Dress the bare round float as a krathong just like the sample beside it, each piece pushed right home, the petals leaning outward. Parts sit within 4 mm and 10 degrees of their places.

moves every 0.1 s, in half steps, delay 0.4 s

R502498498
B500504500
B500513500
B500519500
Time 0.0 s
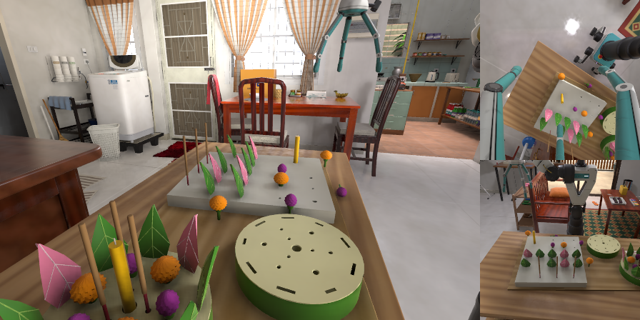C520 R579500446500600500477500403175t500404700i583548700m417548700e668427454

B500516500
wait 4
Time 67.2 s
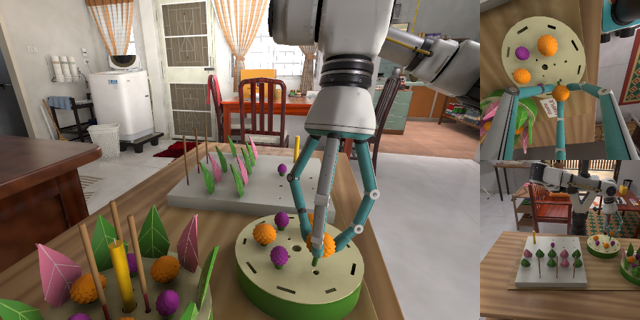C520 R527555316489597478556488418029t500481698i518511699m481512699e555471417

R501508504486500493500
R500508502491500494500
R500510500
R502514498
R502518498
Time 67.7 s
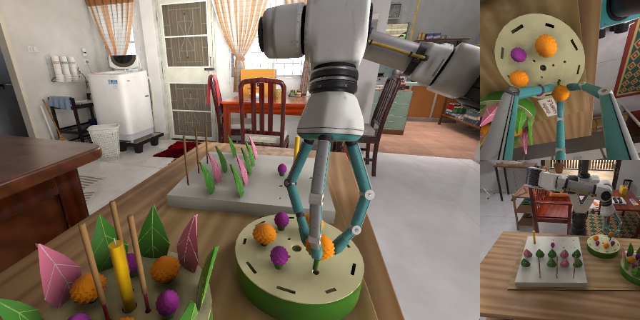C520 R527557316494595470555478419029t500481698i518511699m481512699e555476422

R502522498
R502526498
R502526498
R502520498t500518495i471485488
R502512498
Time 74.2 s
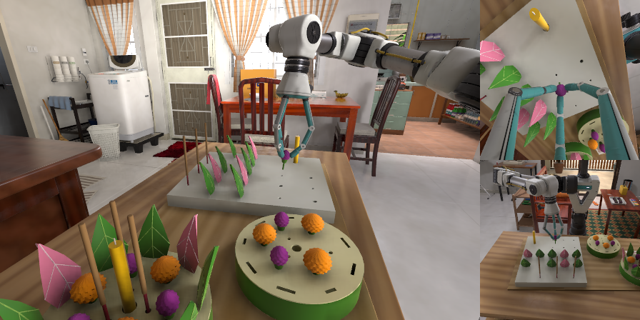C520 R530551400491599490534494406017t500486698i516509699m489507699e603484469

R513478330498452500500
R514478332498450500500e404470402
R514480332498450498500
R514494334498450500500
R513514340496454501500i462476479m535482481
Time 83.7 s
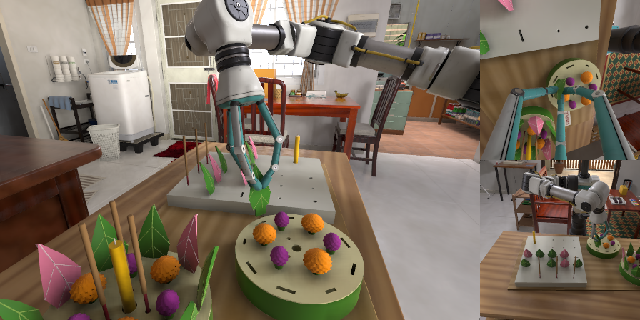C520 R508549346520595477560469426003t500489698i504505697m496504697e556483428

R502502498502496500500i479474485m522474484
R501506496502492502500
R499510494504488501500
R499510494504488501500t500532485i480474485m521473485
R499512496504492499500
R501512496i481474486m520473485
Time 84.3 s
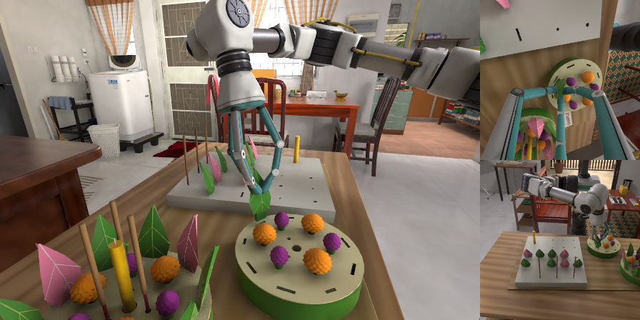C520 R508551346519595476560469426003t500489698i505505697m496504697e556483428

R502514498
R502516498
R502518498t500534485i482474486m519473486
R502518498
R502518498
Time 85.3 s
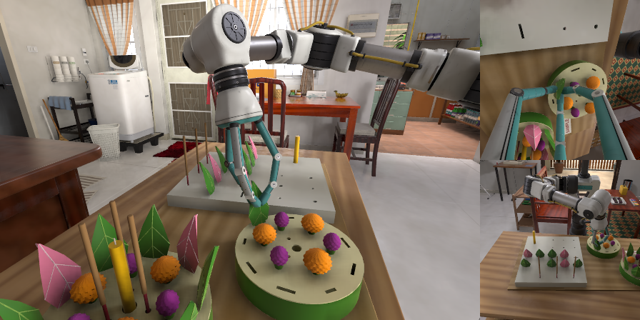C520 R508557346521596480564471429003t500488699i505504697m496503697e554486426

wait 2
Rt500518494i490489495m510489495
R502504500t500501500i499500500m500500501
Rt500499500i501500500m499500500
R504502497t500498500i502500500m499500500
Rt500498500i502500500m498500499
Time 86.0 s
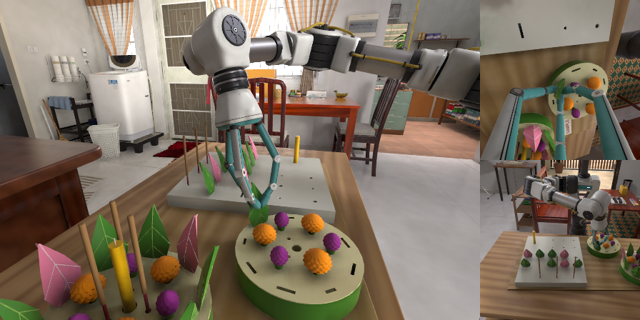C520 R508558346521596479564471429003t500488699i505504697m496503697e554487426

R504494497t500498500i502500500m497501500
Rt500491500i511505501m488506501
R500490500t500486500i515507501m484508501
R496476503500498500500t500489500
R490456512500494502500t500496501i507504501m492504501
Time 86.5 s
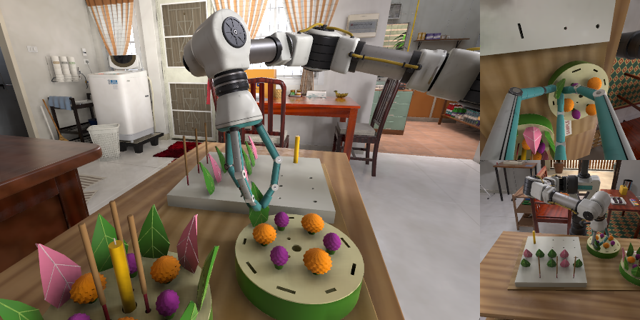C520 R508558346521596480564471429009t500485699i507506698m494505698e554487426

R483434534500482502500i503501501
R474418563500472502500t500501500
R469422594500460500500i501500500
R468436619500454500500
R468458638500450500500
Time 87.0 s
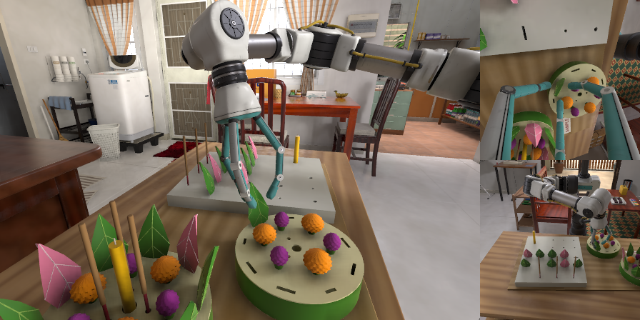C520 R507554347521596480566471431041t500472700i522513699m477513699e554485426

R472476647500448500500
R478504648498448498500
R488528637498450498500e512516528
R498552607500458498500
R509562572500468498500
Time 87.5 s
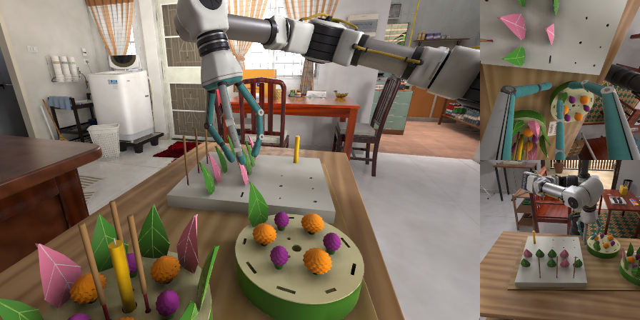C520 R500541369525596486583471452042t500473699i524514699m476514700e556482428

R514558536500480500500
R513546516
R511528504
R508516498502498500500
R505508497
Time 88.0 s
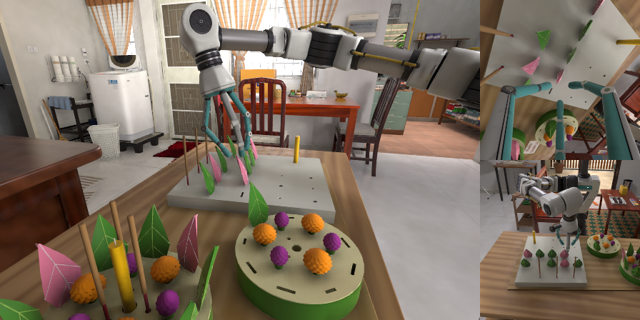C520 R499549393530595492593469480042t500473699i524514699m476514700e559485434

hold
hold
hold
R506512499t500502500i498499500m503498500
R508524498t500504500i496498500m504497500
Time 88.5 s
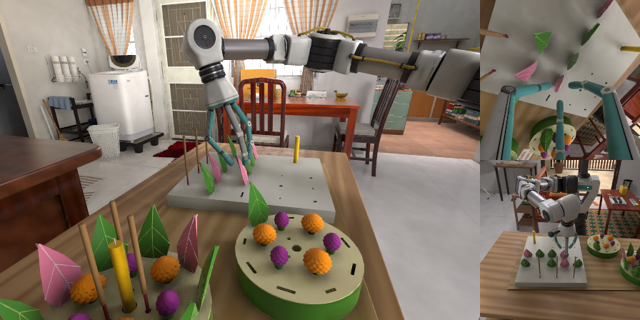C520 R500554395530595494593469482042t500473699i524514699m476514700e560487437

R510530500t500504500m505497500
R508526500t500504500i496498500m505497500
R506516501t500504500i496498500m505498500
Rt500504500i496498500m505498500
Rt500504500i496498500m505498500
Rt500504500i496497500m504497500
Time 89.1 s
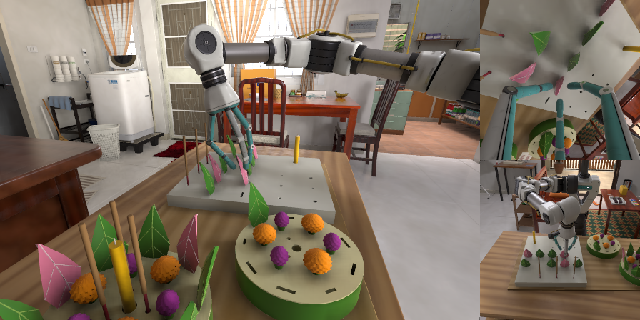C520 R501558395531595494593469482034t500476699i520512699m480511700e560489438

Rt500504500i496497500m504497500
Rt500504500i496497500m504497500
Rt500504500i496498500m504497500
Rt500504500i496498500m505497500
Rt500499500i496498500m501500500
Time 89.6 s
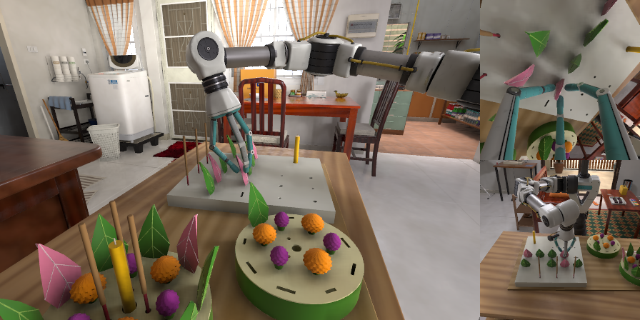C520 R502560395530595494593469482020t500482699i515509699m488508700e561490439

R502496498t500501500i499499500m502499499
R502484498t500513496i486491494m515490493
R501468496t500525490i474484486m528482485
R501450494t500532485i465479479m536477478
R501436487t500532485i469479481m532478480
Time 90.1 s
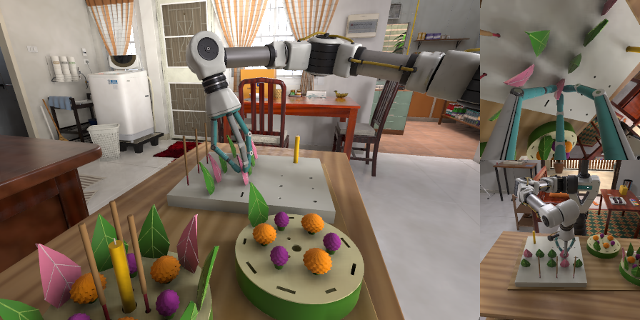C520 R502560395530595494593469482011t500486700i510506700m492505700e561490439

R501420465i469477481m532476480
R501410436
R499410400t500529487
R498420374
R496432356i470476481m531475480
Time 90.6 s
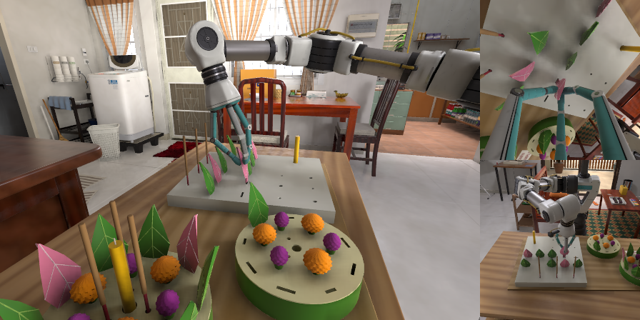C520 R502554395530595494593469482003t500489698i504506698m497505698e561487438

R497438349e461468402
R499442347t500530487i470475481m530474480e462474396
R498444345e464476387
R498460343e468488384
R497486347
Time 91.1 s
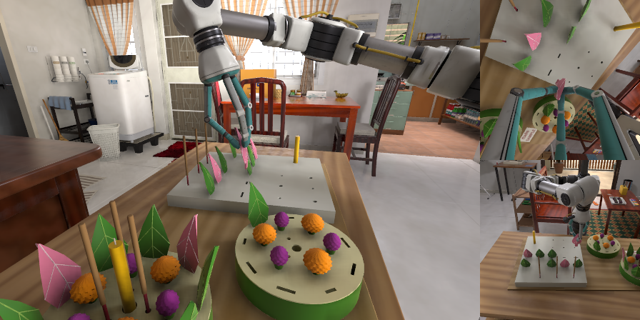C520 R501537376530595494594469482003t500489698i505505698m497504698e555480426

R498536372500502500500
R500580404i471475481m529474480
R501604445
R502602473
R502578491
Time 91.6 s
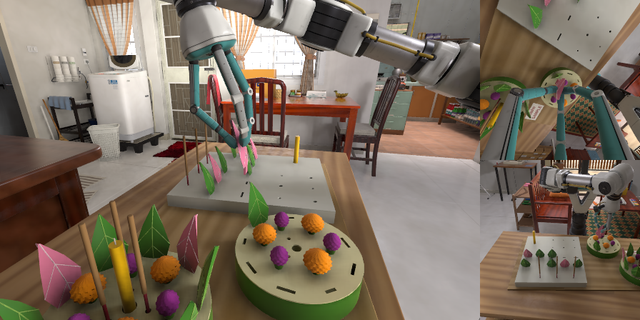C520 R500528345530595494593469482002t500489698i505505698m497504698e548475403

R504554497i472475481m528474480
R502534498
R504520497
R502512498t500531486i473475482m527473481
hold
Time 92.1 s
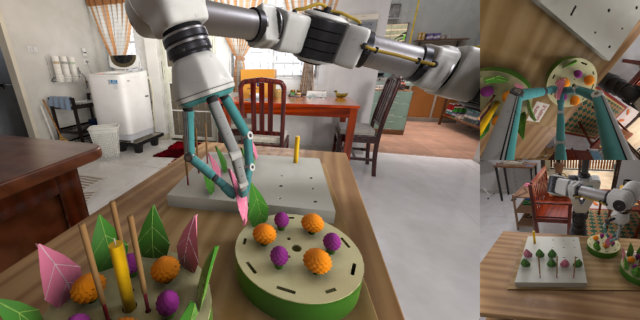C520 R500546333531595494593469482002t500488698i505504698m497504698e544484397

hold
hold
hold
R503504495501496504500i474475482m526473481
R505512493503490505500
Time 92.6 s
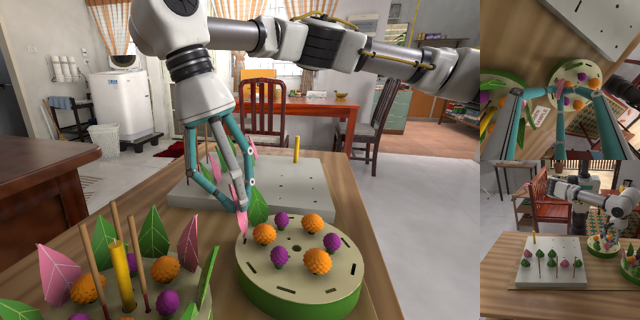C520 R500551333530595494593469482002t500488698i505504698m497503698e544486398

R505514493
R505514493i475475483m525473482
R503514495
R502516498
R502518498
R502520498
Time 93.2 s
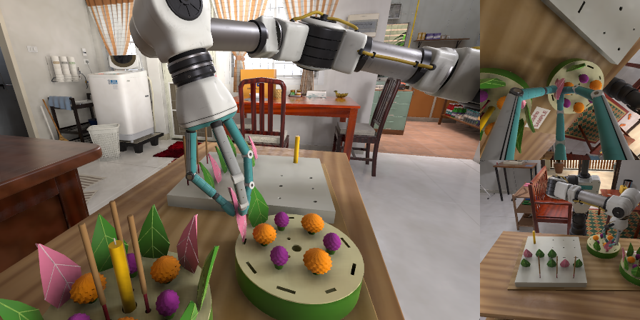C520 R500552332529596496594471485002t500488698i505504698m497503698e544486398

R502520500i476475484m524473483
R502518500
hold
hold
R502508498i477474484m523473483
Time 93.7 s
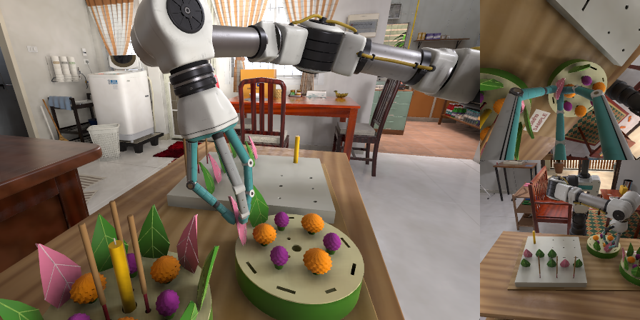C520 R500556332528596497595471485002t500487698i505503698m497503698e543488398

hold
hold
R502506498t500517494i488487493m513487493
R502504498t500501500i499500500m500500501
Rt500499500i501500500m499500500
R504502497t500498500i501500500m499500500
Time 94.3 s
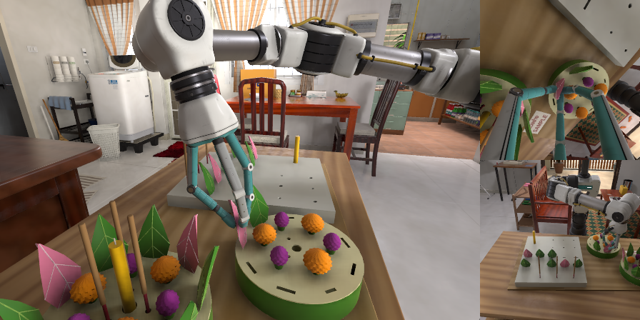C520 R500558332528596496595471485002t500487698i505503698m497503698e543489398

Rt500498499i502500499m498500499
Rt500498500i502501500
R502494498t500491500i511506500m487507500
R502490498t500486501i516508501m483509501
R496474501t500489501m485508501
